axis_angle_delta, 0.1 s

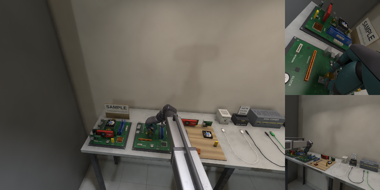R 739 127 62, -1 0 -100, 38 93 0, 0, tips 16 34 122, 16 62 122, 7 32 71, -8 29 64, -17 31 57. Base. Camera 44 173 782, 85 1 -52, 2 -100 0

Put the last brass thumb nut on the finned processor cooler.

position: 0.0 0.0 -0.3; rotation: 0.89 0.45 0.01 1.1; thumb: 0.1 0.8 -0.2; index: 0.1 -0.8 -0.2; middle: 0.0 0.0 0.0; ring: 0.0 -0.1 -0.2; little: 0.1 0.0 0.1
base: 0.0 0.0 0.0
